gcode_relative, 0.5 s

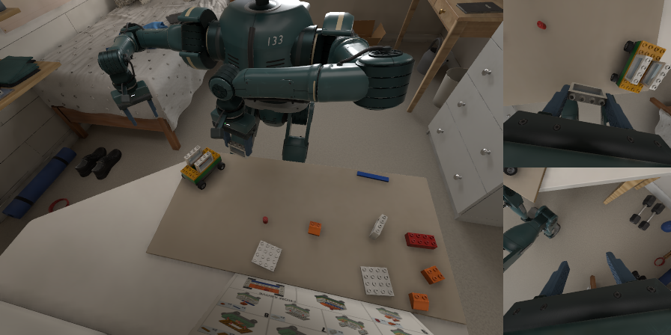R 259 -390 131, 0 0 -100, 77 -63 0, 69. L 335 9 163, -1 0 -100, -25 -97 0, 63. Base. Camera 744 225 653, -56 -25 -79, -32 95 -7

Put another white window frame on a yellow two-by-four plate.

T2 G91 G1 X-27.3 Y-99.1 Z-6.3 A-0.2 B-0.2 C-3.4 S53.3
